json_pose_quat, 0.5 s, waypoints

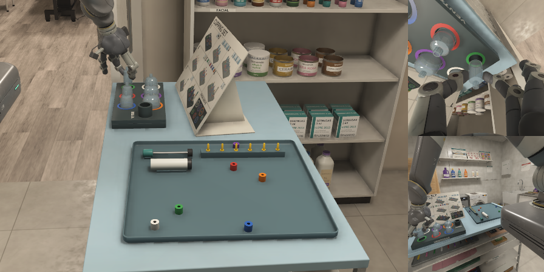R 412 551 88, 28 27 -92, -67 74 1, 25, tips 0 -26 175, 30 95 176, 0 22 178, -30 94 176. Base. Camera 546 -1118 703, 8 88 -46, 100 -7 3
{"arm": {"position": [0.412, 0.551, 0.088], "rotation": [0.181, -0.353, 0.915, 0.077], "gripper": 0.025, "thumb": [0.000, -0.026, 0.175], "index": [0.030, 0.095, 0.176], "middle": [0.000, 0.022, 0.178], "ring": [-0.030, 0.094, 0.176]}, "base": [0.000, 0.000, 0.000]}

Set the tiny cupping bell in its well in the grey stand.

{"arm": {"position": [0.413, 0.551, 0.079], "rotation": [0.183, -0.356, 0.913, 0.081], "gripper": 0.010, "thumb": [0.000, -0.015, 0.172], "middle": [0.000, 0.006, 0.172], "ring": [-0.030, 0.095, 0.176]}}
